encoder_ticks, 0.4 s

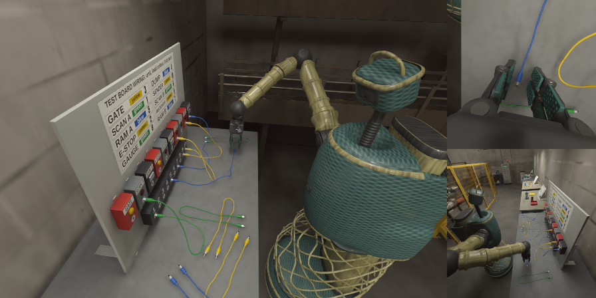R joints 162 52 9 127 -63 -57 130, 555 -373 72, 0 6 -100, 100 -4 0, 34. Torso joints 486. Base. Camera 540 746 831, 6 -81 -58, -100 -10 2
3888,2637,2151,3488,1335,1394,3528,34,486,0,0,2048

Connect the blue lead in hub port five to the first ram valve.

3885,2638,2139,3493,1317,1400,3531,34,486,0,0,2048
